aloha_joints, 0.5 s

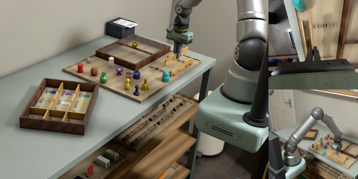R joints 52 34 28 116 -27 36 -96, 435 -223 75, 0 0 -100, 100 -1 0, 4. Torso joints 526. Camera -344 1392 834, 46 -75 -47, -83 -56 8
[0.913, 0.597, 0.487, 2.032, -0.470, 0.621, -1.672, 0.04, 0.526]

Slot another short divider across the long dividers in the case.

[0.685, 0.500, 0.501, 2.077, -0.386, 0.661, -1.347, 0.00, 0.526]
